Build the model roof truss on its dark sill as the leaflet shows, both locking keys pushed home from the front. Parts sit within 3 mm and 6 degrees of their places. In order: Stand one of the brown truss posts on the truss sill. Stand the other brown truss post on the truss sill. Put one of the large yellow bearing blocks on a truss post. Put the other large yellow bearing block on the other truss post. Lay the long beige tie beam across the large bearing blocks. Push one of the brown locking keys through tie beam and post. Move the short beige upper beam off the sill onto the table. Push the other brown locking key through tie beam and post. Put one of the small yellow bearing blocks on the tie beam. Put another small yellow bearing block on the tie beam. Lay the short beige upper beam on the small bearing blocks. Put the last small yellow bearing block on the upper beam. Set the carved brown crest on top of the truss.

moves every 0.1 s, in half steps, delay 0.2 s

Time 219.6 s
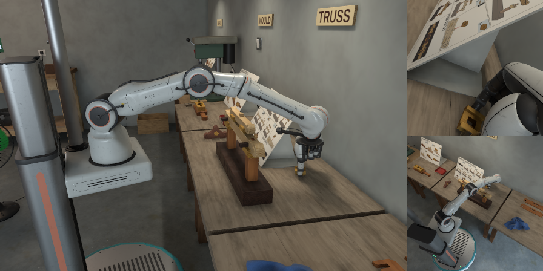C522 R598648512501600500530499595021t522536676i522596678m509561594r486558584l470558575e495549485

R486446492497508506500
R475430485496516510500m500502498r500502499l500501499
R465424481493522513500
R458418480491528513500
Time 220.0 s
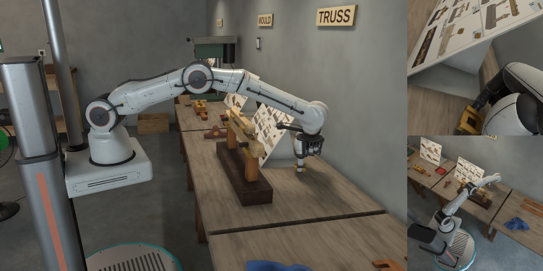C522 R596640511498600499534501594022t522536676i522596678m509563591r486558580l469559573e492541485

R454416485489530512500r499502499
R453418492489530509500
R452416496490532507500
R449414499492534506500
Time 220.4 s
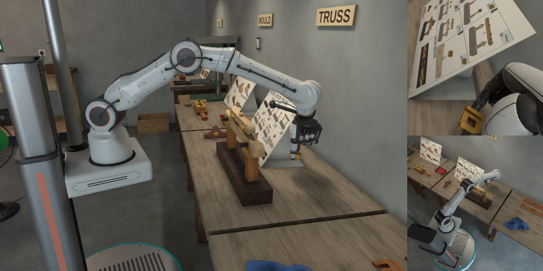C522 R587623507489599495552510585023t522536676i522596678m509564589r486561580l469560572e481522486

R445412503492534503500
R439414506492534500500
R435416511493534499500
R431420512494534497500
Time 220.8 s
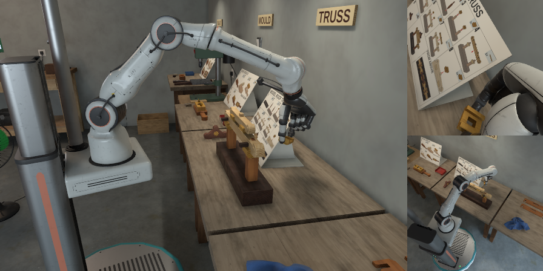C522 R578608506485599493570515570023t522536676i522596678m509564589r485561579l469560572e469509488

R427424514494532495500
R421428514496532493500
R416434517498532490500
R411442519501534487500
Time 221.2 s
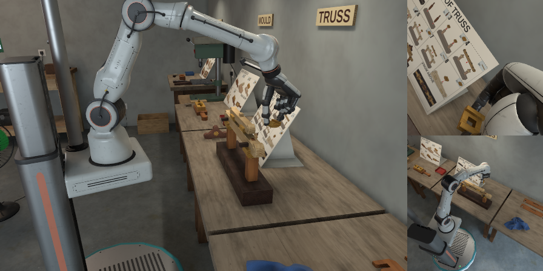C522 R561589509487599493587514547023t522536676i522596678m509564589r485561579l469560572e440492491

R414454516504530487500
R418464511504526487500
R434480509504520490500
R454494506503514494500
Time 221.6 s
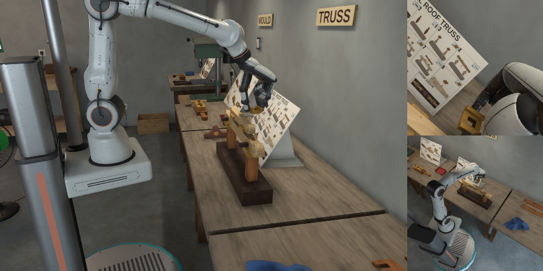C522 R543578512497600498597504524023t522536676i522596678m509564589r485561579l469560572e412488491

R473502502500508497500
R490502502
hold
hold
